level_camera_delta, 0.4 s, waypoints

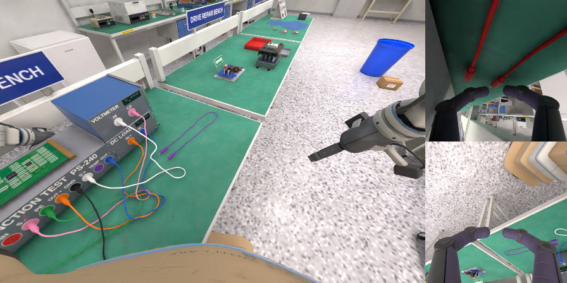R 278 307 213, -11 96 27, -92 0 -39, 19, tips 0 -18 130, 0 17 130. L -620 484 424, 12 76 63, -99 10 7, 21, tips 0 19 130, 0 -19 131. Base. Camera 1349, 0 77 64, 100 0 0

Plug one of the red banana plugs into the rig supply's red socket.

R500500500t500499500i500500500 L499509501497509511500t500500500i500500500 B500500500
